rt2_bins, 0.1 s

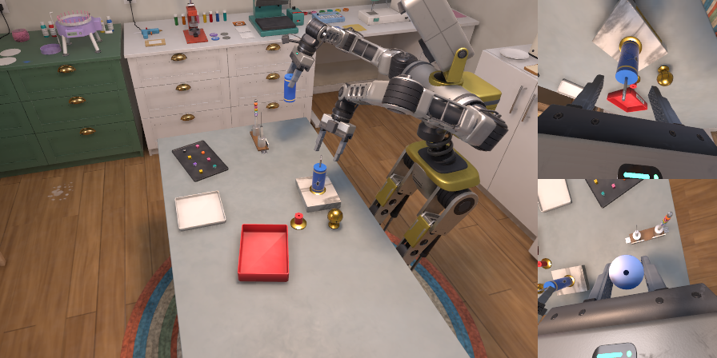R 441 -351 1110, 43 -2 -90, -5 -100 0, 44. L 404 -43 983, 38 21 -90, -47 88 0, 74. Base. Camera 906 973 1787, -21 -74 -64, -96 28 0

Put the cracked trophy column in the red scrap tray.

0 128 128 128 128 128 128 176 130 128 125 128 128 128 84 128 128 128
